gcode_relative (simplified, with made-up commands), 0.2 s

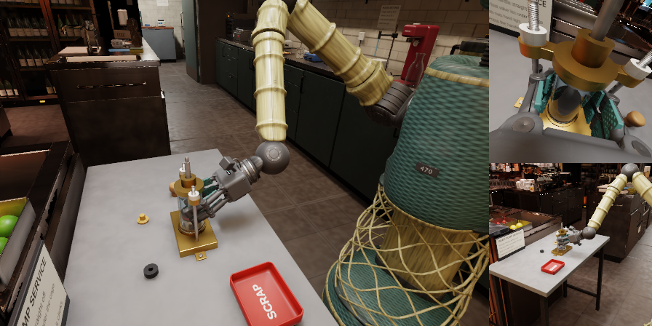R 822 -261 84, 88 -23 -42, -25 -97 1, 57. Base. Camera 1037 231 496, -53 -70 -48, -81 59 3

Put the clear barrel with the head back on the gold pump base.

G91 G1 X-0.5 Y1.3 Z-1.0 A0.0 B0.1 C0.0 S71.9
